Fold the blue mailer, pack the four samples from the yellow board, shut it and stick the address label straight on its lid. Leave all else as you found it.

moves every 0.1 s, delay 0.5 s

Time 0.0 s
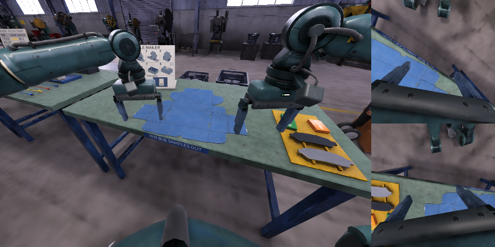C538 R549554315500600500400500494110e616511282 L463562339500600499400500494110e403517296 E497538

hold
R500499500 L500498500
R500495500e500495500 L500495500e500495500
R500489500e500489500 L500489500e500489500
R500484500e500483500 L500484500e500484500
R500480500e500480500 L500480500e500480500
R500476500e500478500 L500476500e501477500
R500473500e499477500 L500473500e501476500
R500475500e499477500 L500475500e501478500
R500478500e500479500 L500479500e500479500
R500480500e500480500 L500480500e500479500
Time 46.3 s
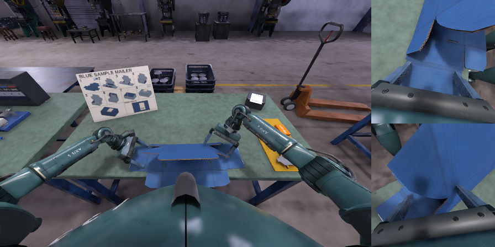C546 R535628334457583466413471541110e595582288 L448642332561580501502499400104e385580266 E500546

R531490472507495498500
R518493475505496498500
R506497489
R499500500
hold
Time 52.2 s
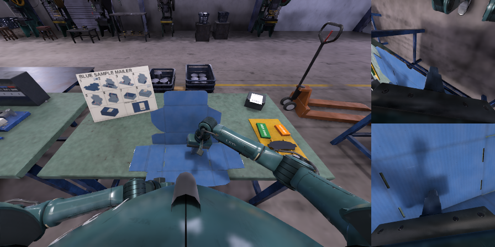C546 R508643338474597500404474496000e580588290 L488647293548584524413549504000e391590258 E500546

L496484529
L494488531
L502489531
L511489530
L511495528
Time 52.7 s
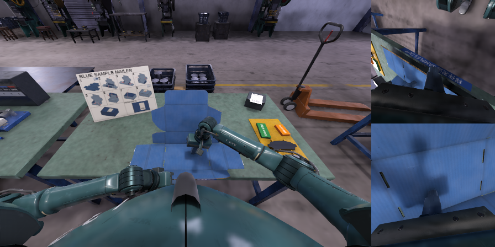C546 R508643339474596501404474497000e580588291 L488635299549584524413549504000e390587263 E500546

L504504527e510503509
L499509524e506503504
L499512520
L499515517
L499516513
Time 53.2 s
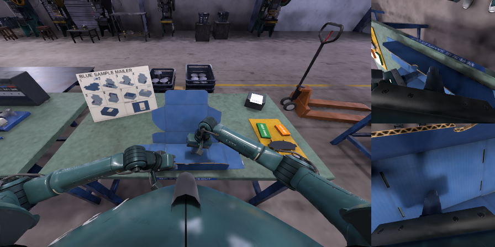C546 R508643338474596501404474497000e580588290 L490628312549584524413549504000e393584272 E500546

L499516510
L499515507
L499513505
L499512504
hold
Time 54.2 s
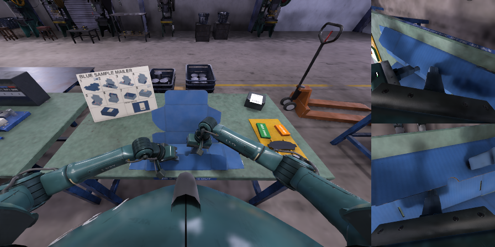C546 R508643339474596501404474496000e580588291 L490635325549583525414550505000e397586276 E500546

L499508501
hold
hold
L499506499
L499497493
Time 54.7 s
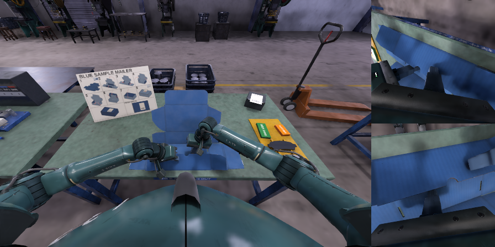C546 R508643339474596501404474496000e580588291 L490635325549583525413550504000e397586276 E500546

L499487484
L500483475
L499486471
L493497469
L485504470
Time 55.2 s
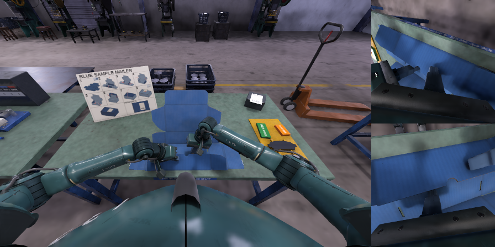C546 R508643339474596501404474496000e580588290 L490635324549583526413550504000e397586276 E500546

L479494475498498499500
L477480482496496499500
L478481488493492499500
L479491492490489498500
L480498494488487498500
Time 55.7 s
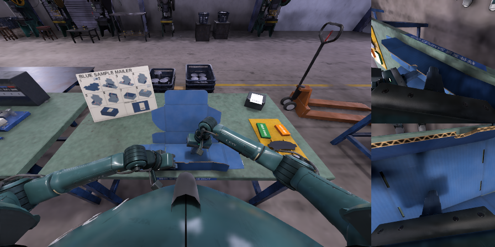C546 R508643338474596500404474496000e580588290 L488629310548584525413549504000e393585271 E500546

L481500495488487498500
L482501495489487498500
L481501495489487498500
L481501495489487498500
L481500496489487498500
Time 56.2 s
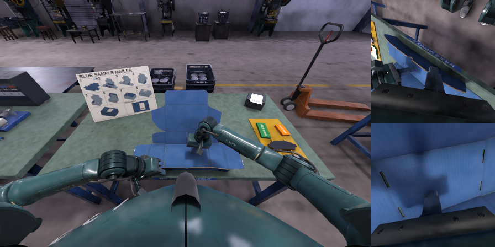C546 R508643338474596500404474496000e580588290 L477623302547585522415551487000e382577263 E500546

L481500495489488498500
L483500495489488498500
L489501498493492498500
hold
hold
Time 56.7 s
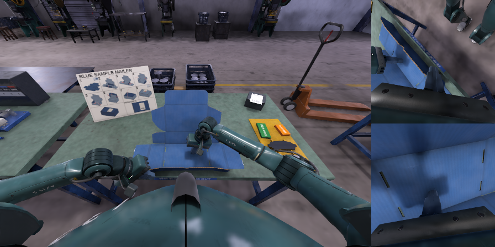C546 R508643338474596500404474496000e580588290 L467623299546587516423548457000e376570257 E500546

L500501501
hold
hold
hold
L500502502
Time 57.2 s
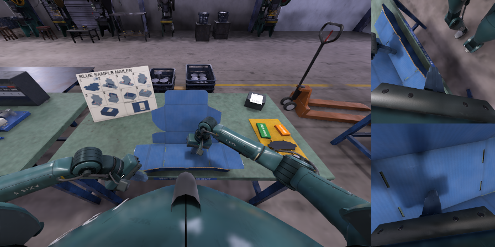C546 R508643338474596500404474496000e580588290 L461623297546588512432544442000e372563253 E500546

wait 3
L497514505499501500500
L495529509
L496539508
L497537508
L495520522498497501500
L493501539497493502500
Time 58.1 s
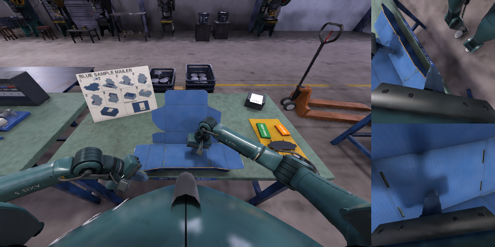C546 R508643338474596500404474496000e580588290 L461623297546588512431544442000e372563253 E500546

L501490547496491501500
L511489545495490501500
L521493537494490501500
L527497528495490502500
L533502517496490502500
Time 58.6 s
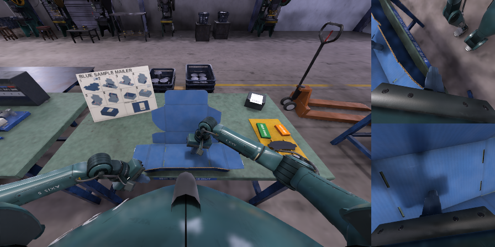C546 R508643339474596500404474496000e580588290 L459638303546588510431543441000e376570255 E500546

L537505508496489501500
L534506499496490501500
L528505492497491501500
L522505487497493501500
L517506484498495501500
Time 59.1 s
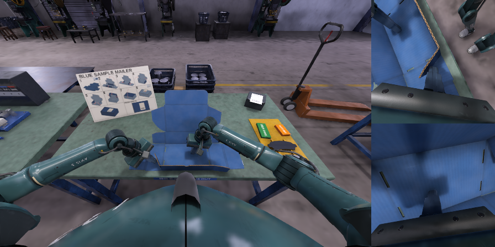C546 R508643338474596500404474496000e580588290 L466634322542590510442535426000e386579269 E500546

L511505486499498500500
L505503488
L501502494
L499501500
L493498512500502500500
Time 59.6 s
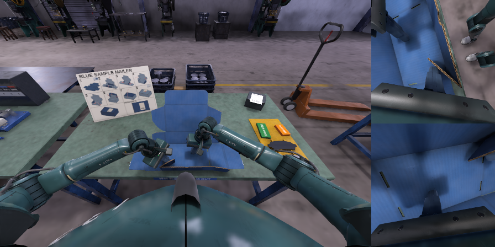C546 R508643338474596500404474496000e580588290 L481636321538592511454528416000e398587275 E500546

L484496523501504500500
L473494524503507499500
L463495518504510498500
L457496511505511498500
L456498510505510496500
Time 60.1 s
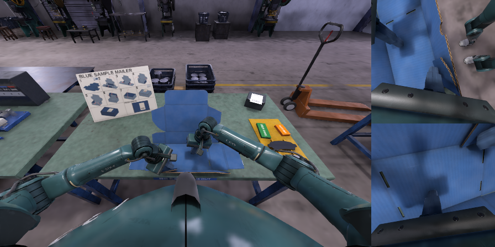C546 R508643338474596500404474496000e580588290 L484637316537592511456528415000e399588273 E500546

L462500519504508491500
L469501532503505487500
L474502539502503484500
L476502540502502483500
L478502541502502483500
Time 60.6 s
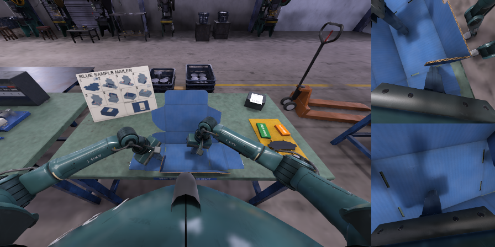C546 R508643338474596500404474496000e580588290 L469635325541591511445534423000e389580272 E500546

L481501543502502486500
L490501545502501491500
L501502545
L518506534500500500500
L529510520
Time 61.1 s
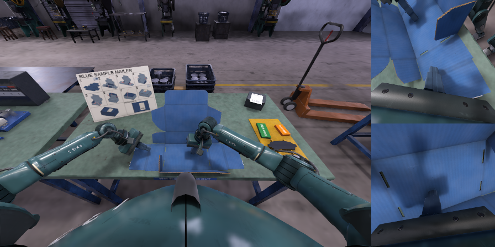C546 R508643338474596500404474496000e580588290 L453635340561578511449550430000e385577269 E500546

L521507502504501503500
L507500490508502504500
L498497483510503505500
L499497482510503505500
L503496482511504506500
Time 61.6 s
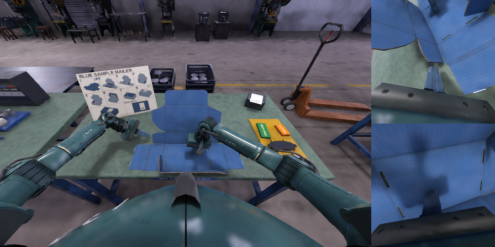C546 R508643338474596500404474496000e580588290 L451635361573568512456559432000e399581283 E500546

L507496482511505507500
L510495482512505508500
L511496483512505509500
L514497485512505509500
L516499489511505509500
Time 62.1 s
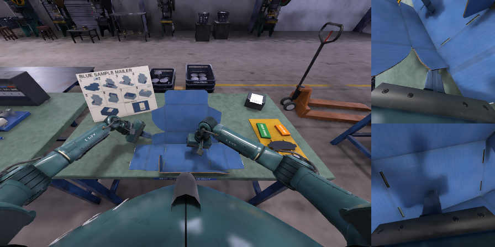C546 R508643338474596500404474496000e580588290 L456635357568571518449564442000e395581278 E500546

L518499490510506509500
L520500492510506510500
L528502494509505511500
L536506498507504511500
L535508506506503510500
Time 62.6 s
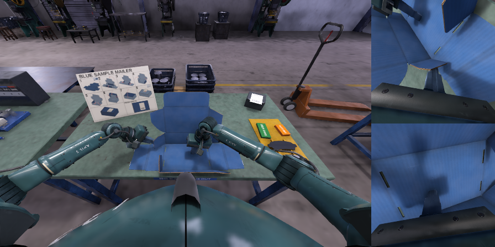C546 R508643338474596500404474496000e580588290 L460633347559575529435566462000e387579270 E500546

L528510511504502509500
L520510515503502507500
L514509517502501504500
L508507516
L504505514
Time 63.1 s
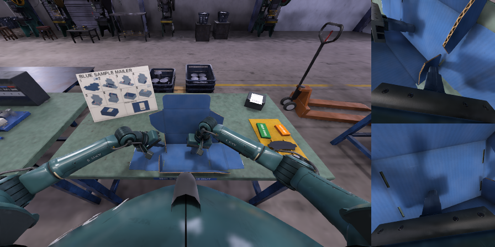C546 R508643338474596500404474496000e580588290 L474633343548580537421557479000e392582273 E500546

L502503509
L499501502e501503499
L492496488499500498500e489501489
L482492476498499496500
L470489477496498492500
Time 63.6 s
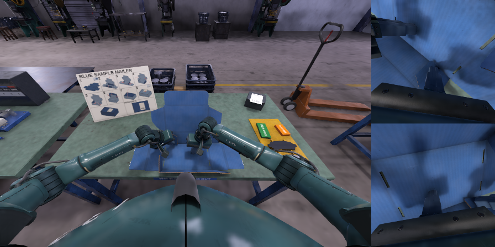C546 R508643338474596500404474496000e580588290 L483637350541582540415550484000e403587281 E500546

L464489487494497489500
L468493498493497489500
L477498504493497491500
L482500507493497492500
L483500507494497493500
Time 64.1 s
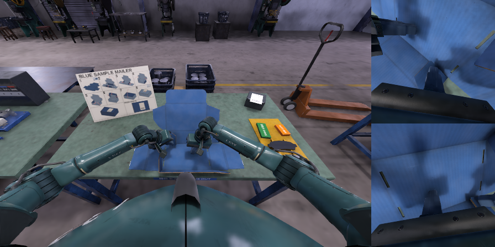C546 R508643338474596500404474496000e580588290 L480635347543581539416552483000e400586278 E500546

L489500505496498496500
L496501502
hold
hold
hold
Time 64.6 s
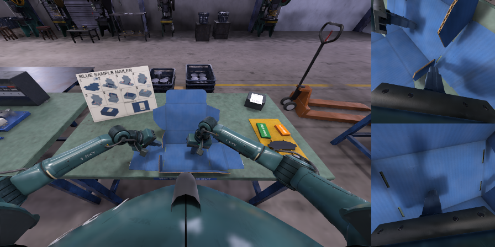C546 R508643338474596500404474496000e580588290 L466632344554577533427563472000e388580270 E500546

R502493497499501499500 L496483494
R504473495498502500500 L494465486499501502500
R508456492499506502500 L501462482497505506500
R514453487499511504500e523494493 L512472481495509510500
R520457483499514505500e528497487 L519483483494512511500
R523462480498515505500e530497483 L521490486494512512500
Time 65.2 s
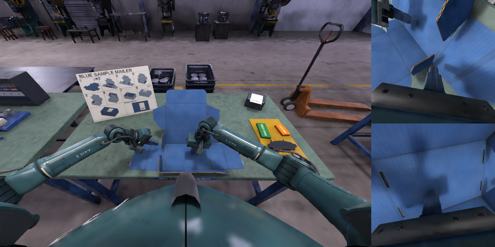C546 R508643338474596500404474496000e580588290 L463632345556576532430565469000e387579270 E500546

R526471474497516505500 L522494488494512512500
R528483469497516506500 L524498491494512512500
R530498464496515506500 L530508497496512512500
R530508463496513506500 L536518504497511511500
R529512462496513506500 L538525509498510509500
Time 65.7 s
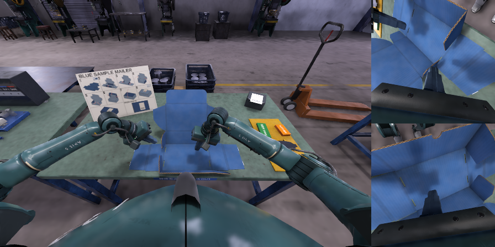C546 R514624333470595502405470510000e590585288 L466617336550584521420554474000e384572273 E500546

R529513462496513507500 L537530511499510507500
R529513462496512507500 L529536510500508505500
R528512464496511506500 L519540507500505503500
R517507477497507503500 L508527503
R506503492499503501500e506493489 L502511501
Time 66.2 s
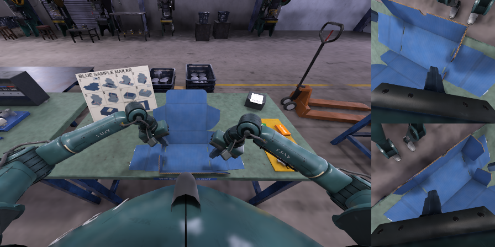C546 R528617317461592507415462537000e609583270 L480619334534594505407534488000e400574289 E500546

L500501501501500500500
L500501500
R500500500
hold
hold
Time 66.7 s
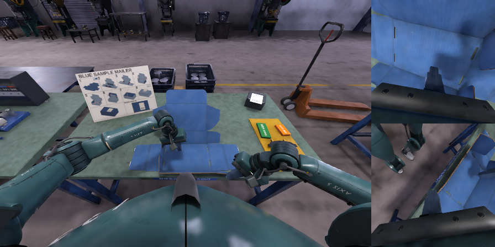C546 R542623299454588509429457555000e626571247 L493635338526597499403526499000e417579296 E500546

hold
L500499499
hold
hold
hold
R499516494500501500500 L500509500
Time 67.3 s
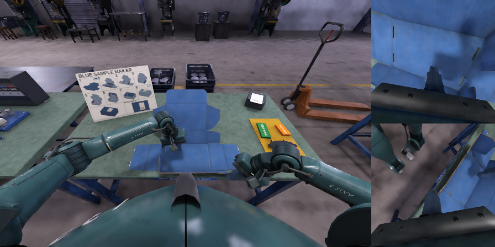C546 R542623299453588510429456556000e626571246 L493636338526597500403526500000e417579296 E500546

R498532490 L500517499500501500500
R499542492499501500500 L500519499
R501539503 L499514500
R506521522499504499500 L499511500
R509498540497507499500 L500510500
R502483547496509499500 L500510501
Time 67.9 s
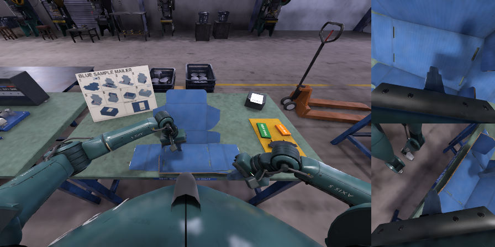C546 R542625298454588510429456556000e626572246 L493636337526597500403526500000e417579296 E500546

R489480544495510498500 L500513500
R478485535495511498500 L500513500
R472491527495511498500 L500513500
R466498517495510499500
R462502509496510499500
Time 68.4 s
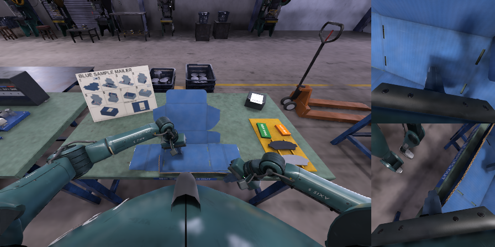C546 R543638305455589510432459561000e621579247 L493643337526597500403526501000e418582295 E500546

R466506500497510499500
R472507493497509499500
R479509487497507499500e483514497
R483510486498505500500
R490508487
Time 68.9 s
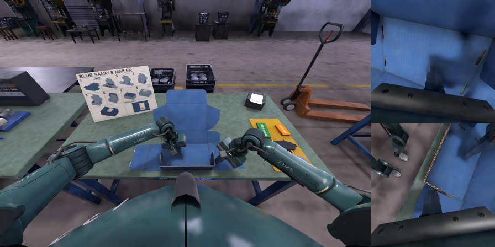C546 R532632321459591510444467576000e608589264 L493644338526597500403526501000e418582295 E500546

R496505490
R499503493
R500501499
R507496511500498500500
R515491522501495500500
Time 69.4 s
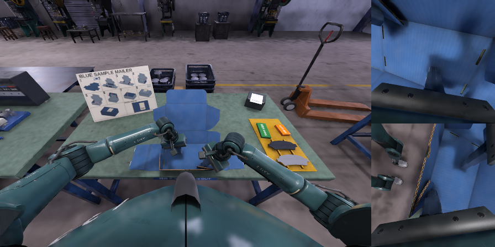C546 R519635317463592511455472585000e598596266 L493643338526597500403526501000e418582295 E500546

R528489523503492501500
R537491517504490502500
R544495512504489503500
R545500511504490504500
R538504522503493508500e517487488
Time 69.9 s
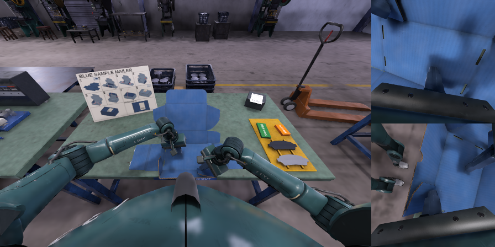C546 R518636315462592511455472585000e598596265 L493643338526597500403526501000e418582295 E500546

R529507536503496513500e503497498
R523508543502497517500e494503507
R522508545502497517500e488506514
R521507546502498516500
R519506546502498514500
